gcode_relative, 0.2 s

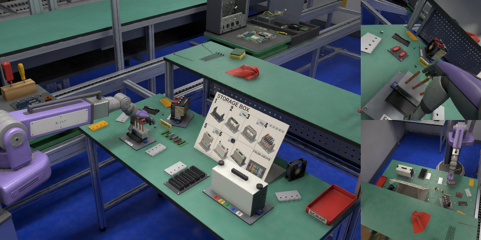R 695 -107 72, 1 2 -100, 98 -20 1, 93, tips 15 -14 120, 21 107 117, 4 109 121, -13 116 113, -28 110 92. Base. Camera -650 -1228 1165, 72 47 -52, 55 -84 0

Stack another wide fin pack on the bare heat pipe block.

G91 G1 X-0.1 Y0.0 Z13.8
M100 (ring) 0.0 -1.6 0.9
M100 (little) 0.0 -2.4 1.8
